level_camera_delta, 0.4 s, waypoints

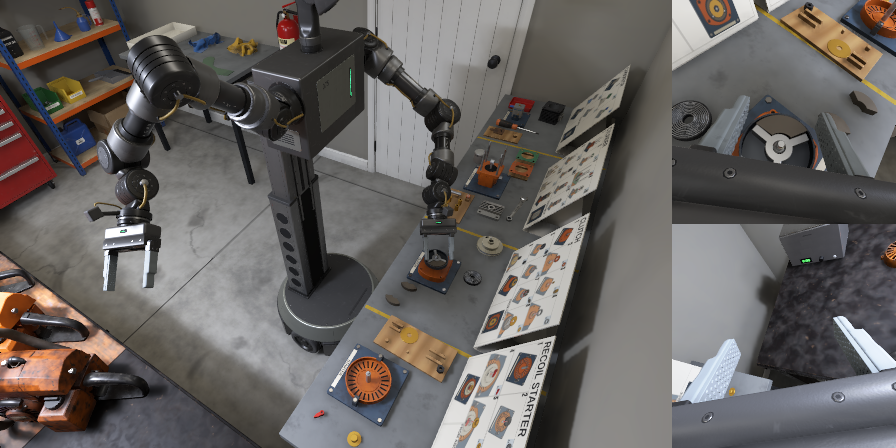R -468 641 490, 1 51 -86, -96 25 14, 93. L 273 1000 829, -4 57 -82, -100 0 5, 66. Base. Camera 1100, -4 71 71, 100 6 0

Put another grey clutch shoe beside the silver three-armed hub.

R595564548502449505478 L574435593500479500500 B500500500
